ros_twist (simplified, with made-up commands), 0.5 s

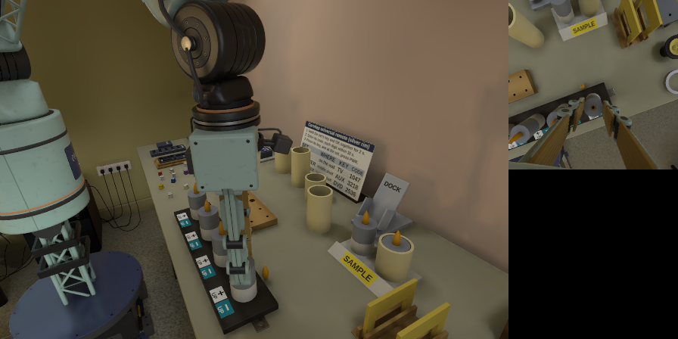R 451 -786 90, 0 0 -100, -48 -88 0, 46. Base. Camera 324 -1138 430, 38 82 -42, 89 -44 -6

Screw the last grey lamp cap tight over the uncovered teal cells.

twist: {linear: {x: 0.001, y: 0.000, z: -0.001}, angular: {x: 0.00, y: 0.01, z: -0.06}}
gripper: {position: 0.056}
cmd_vel: {linear: {x: 0.000, y: 0.000}, angular: {z: 0.000}}
